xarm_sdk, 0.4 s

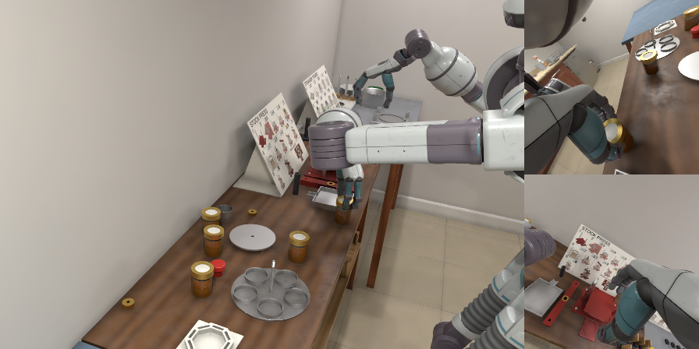R 480 -514 337, 0 0 -100, 100 -5 0, 80, tips 21 7 153, 34 108 154, 9 108 154. L 482 -172 89, 1 0 -100, 55 -83 0, 49, tips 20 -22 153, 34 -91 155, 9 -92 154. Base. Camera 307 1305 862, 27 -86 -43, -94 -33 7
right.set_servo_cartesian([480.1, -514.4, 336.8, -179.9, 0.1, 87.0])
right.set_gripper_position(574)
right.move_thumb(21.5, 7.3, 153.2)
right.move_index(33.5, 107.9, 154.5)
right.move_middle(9.2, 108.2, 154.4)
left.set_servo_cartesian([482.0, -171.8, 88.6, 179.8, -0.3, 33.5])
left.set_gripper_position(351)
left.move_thumb(20.4, -21.7, 153.2)
left.move_index(34.4, -90.5, 154.6)
left.move_middle(9.0, -92.0, 153.8)
base.move(0.0, 0.0, 0.0)

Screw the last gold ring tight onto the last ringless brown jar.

right.set_servo_cartesian([480.7, -514.2, 337.0, -179.9, 0.1, 87.0])
right.move_thumb(21.4, 6.8, 153.2)
right.move_index(34.1, 108.4, 154.5)
right.move_middle(9.2, 108.0, 154.3)
left.set_servo_cartesian([482.7, -170.5, 85.5, 180.1, -1.0, 12.2])
left.set_gripper_position(248)
left.move_thumb(23.4, -48.7, 148.1)
left.move_index(32.1, -78.2, 152.3)
left.move_middle(9.0, -80.0, 151.0)
base.move(0.2, 0.1, 0.0)
